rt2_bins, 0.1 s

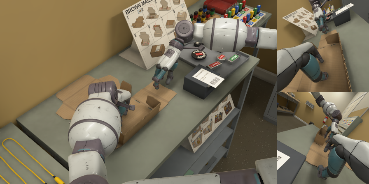R 739 -194 35, 0 30 -95, 1 95 30, 38, tips 22 18 143, 22 98 145, 8 54 93. L 752 51 23, 0 1 -100, -41 91 0, 27, tips 21 -23 153, 22 -87 154, 8 -54 90. Base. Camera 141 670 952, 48 -56 -68, -76 -65 0

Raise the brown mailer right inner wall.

0 128 129 124 127 128 128 172 128 128 128 128 128 128 128 128 128 128 128 128 128 128 128 204 128 128 128 128 128 128 128 128 128 128 128 128
